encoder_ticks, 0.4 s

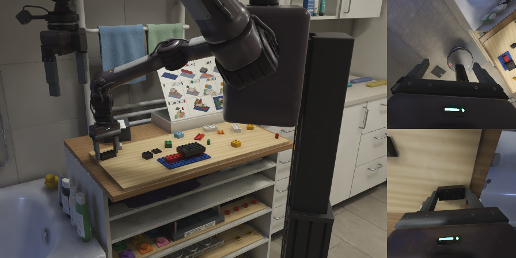R joints 76 14 -111 28 -65 14 -36, 627 -263 33, 0 0 -100, 57 82 0, 69. L joints 150 32 -134 103 -75 45 147, 470 209 424, 0 0 -100, 0 -100 0, 110. Torso joints 846. Base. Camera 29 937 618, 19 -92 -35, -98 -21 1
2909,2213,783,2362,1304,2210,1638,69,3753,2418,521,3218,1192,2558,3716,110,846,0,0,2048

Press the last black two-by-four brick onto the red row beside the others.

2917,2240,800,2407,1303,2189,1647,53,3753,2418,521,3218,1192,2558,3716,110,846,0,0,2048
